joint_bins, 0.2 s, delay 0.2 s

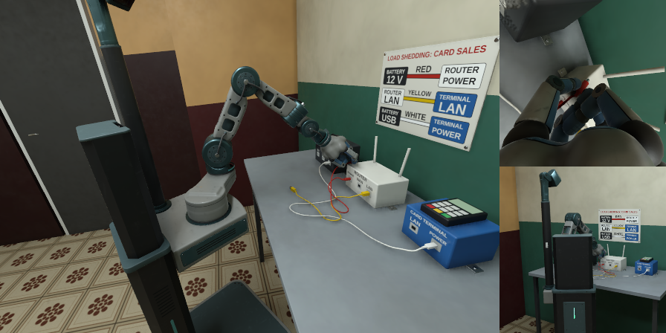R joints -40 72 21 116 -2 -6 65, 653 -178 112, 65 -38 -66, -23 -93 30, 5, tips 0 -16 159, -22 0 96, 0 7 154, 16 0 128. Torso joints 548. Base. Camera -196 -623 497, 54 75 -39, 78 -61 -10

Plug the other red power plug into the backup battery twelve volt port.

128 128 124 128 128 131 128 0 128 128 128 128 128 128 128 128 128 128 128 128 128 128 128 128
